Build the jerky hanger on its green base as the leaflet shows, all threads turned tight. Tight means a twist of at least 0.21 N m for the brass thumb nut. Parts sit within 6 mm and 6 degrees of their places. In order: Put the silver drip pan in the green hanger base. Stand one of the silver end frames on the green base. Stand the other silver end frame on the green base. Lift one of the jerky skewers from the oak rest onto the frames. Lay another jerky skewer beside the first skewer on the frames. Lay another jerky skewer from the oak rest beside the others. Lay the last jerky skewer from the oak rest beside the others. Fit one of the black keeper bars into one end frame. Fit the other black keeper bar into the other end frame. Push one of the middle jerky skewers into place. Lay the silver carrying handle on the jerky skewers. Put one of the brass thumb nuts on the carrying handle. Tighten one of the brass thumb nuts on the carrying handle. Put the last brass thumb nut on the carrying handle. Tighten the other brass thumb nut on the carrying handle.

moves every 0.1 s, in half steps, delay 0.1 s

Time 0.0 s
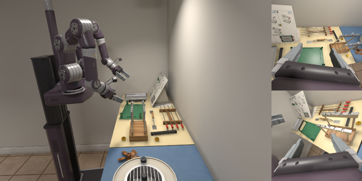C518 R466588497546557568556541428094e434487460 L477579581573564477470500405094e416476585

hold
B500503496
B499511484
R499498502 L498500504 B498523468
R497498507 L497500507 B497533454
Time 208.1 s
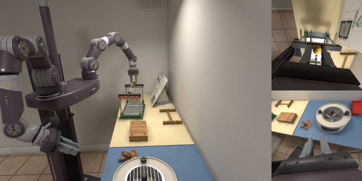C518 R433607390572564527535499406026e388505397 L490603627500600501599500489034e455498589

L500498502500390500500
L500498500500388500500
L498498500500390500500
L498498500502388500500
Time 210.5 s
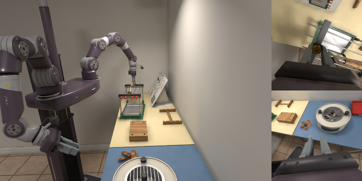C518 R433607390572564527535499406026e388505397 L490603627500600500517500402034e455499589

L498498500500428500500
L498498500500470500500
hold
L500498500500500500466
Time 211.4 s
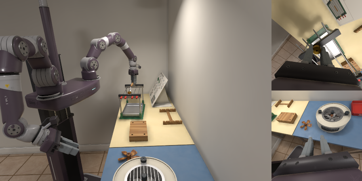C518 R433607390572564527535499406026e388505397 L490602627500600500557500418027e455499589

L498500498500582500500
L498500498500604500500
L498500500500610500500
L498500500498610500500
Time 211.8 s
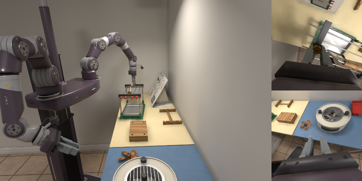C518 R433607390572564527535499406026e388505397 L490602627500600501500501400027e455498589

L498500498498610500500
L498500498500610500500
L498500498500612502500
L498500498498610502500
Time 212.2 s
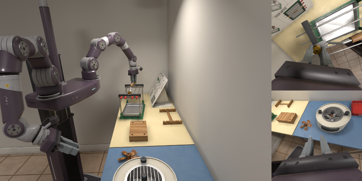C518 R433607391572564527535499406026e388505397 L490603627501600501426501433027e455498589

L498500498498610502500
L496500498498610502500
L496500498500610502500
L496500498500610502500
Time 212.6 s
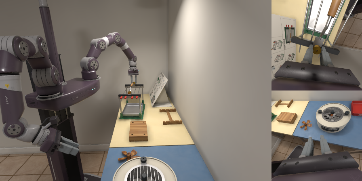C518 R433607391572564527535499406026e388505397 L490603627501600501400500509027e455498589

L496500498498610502500
L496500498498612502500
L496500498500610502500
L494500498500612502500
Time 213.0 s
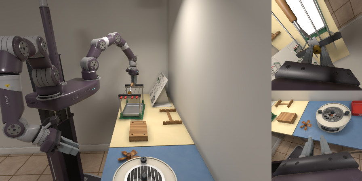C518 R433607390572564527535499406026e388505397 L490603627501600501440500580027e455499589

L494500498500610502500
L494500498500610502500
L494500500500612502500
L494500500500612502500
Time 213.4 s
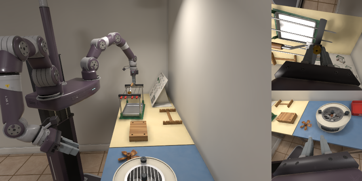C518 R433607390572564527535499406026e388505397 L490603627500600501519499598027e455498589

L494500500500610502500
L496500500500612502500
L496500500500612500500
L496500502500612500500
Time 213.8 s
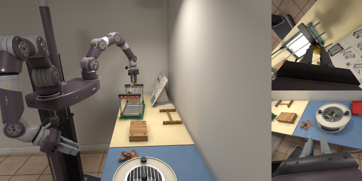C518 R433607390572564527535499406026e388505397 L490603627500600501585499552027e455498589

L496500502500612502500
L496500502500610502500
L496500500500606500500
L496498500500574500500
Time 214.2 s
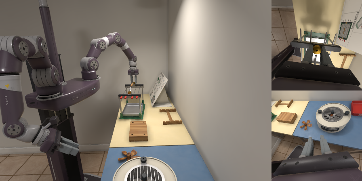C518 R433607390572564527535499406026e388505397 L490603627500600501596500473027e455499589

L496498500500530500500
hold
hold
L498498500500500500510
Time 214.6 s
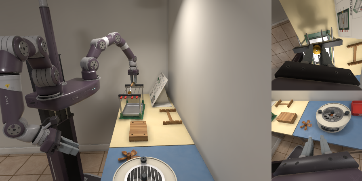C518 R433607390572564527535499406026e388505397 L490603627500600501587500451027e455498589

L498498500500500500507
L498498502500496500500
L498498502500460500500
L500498500500418500500
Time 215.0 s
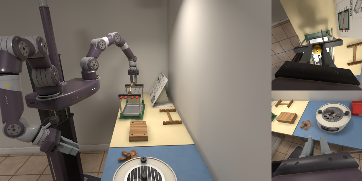C518 R433607390572564527535499406026e388505397 L490603627500600501589500455034e455498589

L500498500500396500500
L498498500502388500500
L498498500502388500500
L498498500500388500500
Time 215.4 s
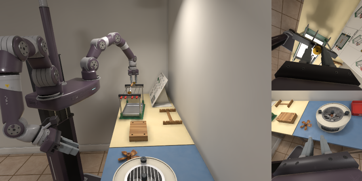C518 R433607390572564527535499406026e388505397 L490603627500600501595500530034e455498589

L498498500500390500500
L498498500500388500500
L500498500500390500500
L500498500500390500500
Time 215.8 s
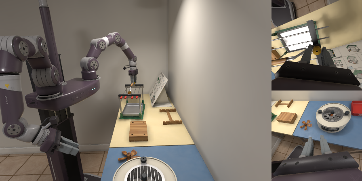C518 R433607390572564527535499406026e388505397 L490602627500600501542499591034e455498589

L498500498500390500500
L498500498500388500500
L498498500500388498500
L498498500502390498500
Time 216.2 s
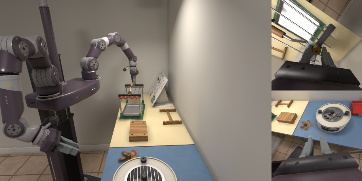C518 R433607390572564527535499406026e388505397 L490603627500600500461499592034e455499589

L498498500500390500500
L500498500500390500500
L500498500500388500500
L498500498500388500500
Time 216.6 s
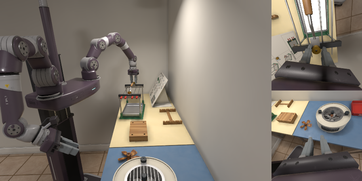C518 R433607390572564527535499406026e388505397 L490602627500600501406500533034e455499589

L498500498500388498500
L498498500502388498500
L498498500500388500500
L500498500500390500500
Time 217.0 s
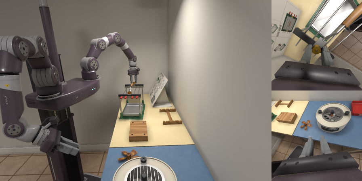C518 R433607390572564527535499406026e388505397 L490603627500600501412500452034e455499589

L500498500500388500500
L498498498502390500500
L498498498502388500500
L498498500500390498500
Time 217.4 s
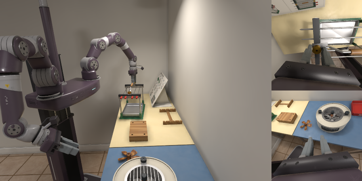C518 R433607390572564527535499406026e388505397 L490603627500600501476501403034e455499589

L498498500500390498500
L498500500502390500500
L500500500502426500500
L500498500500470500500
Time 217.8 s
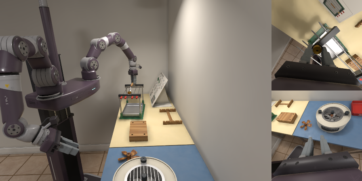C518 R433607390572564527535499406026e388505397 L490603627500600501553501415034e455499589

hold
L498498500500500500466
hold
hold
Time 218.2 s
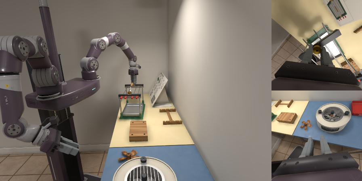C518 R433607390572564527535499406026e388505397 L490602627500600501558500419027e455499589

hold
L498500498500504500500
L498500498500538500500
L498500500500582500500
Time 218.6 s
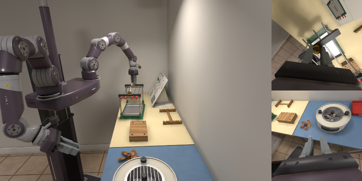C518 R433607390572564527535499406026e388505397 L490603627500600501554501416027e455499589

L498498500500604500500
L498498500500610500500
L498498500498612502500
L498498500498610502500
